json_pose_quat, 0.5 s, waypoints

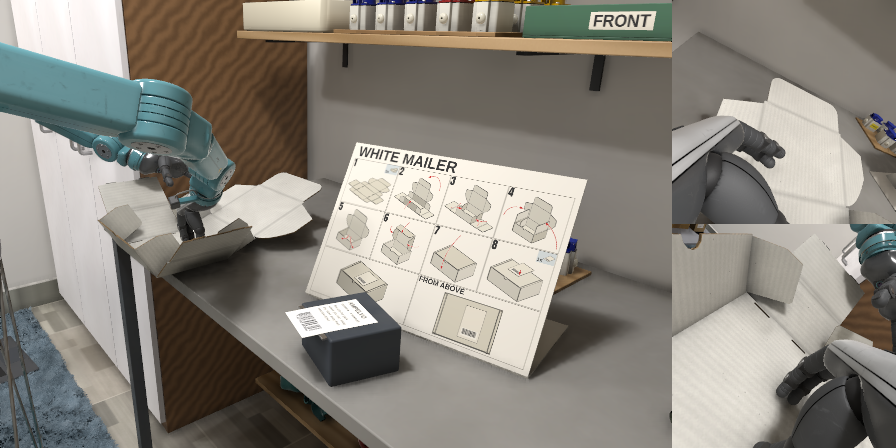R 509 -29 817, 6 1 -100, 5 100 1, 50, tips 15 17 124, 20 81 125, 4 84 125. L 564 93 920, 4 -94 -34, -96 -14 25, 96, tips 15 9 124, 21 -103 125, 4 -103 125. Base. Camera 27 -1091 1269, 60 73 -33, 77 -63 2
{"right": {"position": [0.509, -0.029, 0.817], "rotation": [0.028, 0.024, 0.999, 0.004], "gripper": 0.050, "thumb": [0.015, 0.017, 0.124], "index": [0.020, 0.081, 0.125], "middle": [0.004, 0.084, 0.125]}, "left": {"position": [0.564, 0.093, 0.920], "rotation": [0.449, 0.664, -0.479, 0.357], "gripper": 0.096, "thumb": [0.015, 0.009, 0.124], "index": [0.021, -0.103, 0.125], "middle": [0.004, -0.103, 0.125]}, "base": [0.000, 0.000, 0.000]}

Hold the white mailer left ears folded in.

{"right": {"position": [0.506, -0.033, 0.807], "rotation": [0.035, 0.022, 0.999, 0.005], "gripper": 0.058, "thumb": [0.015, 0.010, 0.125], "index": [0.021, 0.083, 0.126], "middle": [0.004, 0.083, 0.126]}, "left": {"position": [0.527, 0.092, 0.900], "rotation": [0.458, 0.654, -0.481, 0.361]}}
